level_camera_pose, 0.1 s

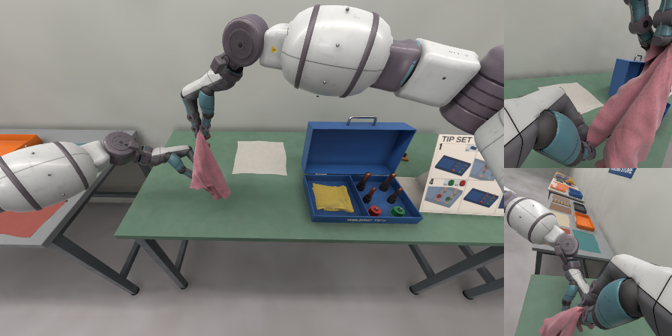R -139 297 460, -8 98 -16, -88 0 47, 0, tips 22 52 154, 33 66 156, 6 62 154. L -188 492 469, 65 67 -36, -49 1 -87, 0, tips 20 -50 154, 26 -66 156, 6 -60 154. Base. Head 0 44. Camera 646, 0 69 72, 100 0 0
R465574365492598484412500547000t500500500i500500500m500500500 L453623367565567464451501413000t500500500i500500500m500500500 B500500500 E500500

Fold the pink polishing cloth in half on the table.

R465575365490598485416500554000t502527489i496480492m500493496 L449622368562572468454500411000t504472489i503522491m501506497
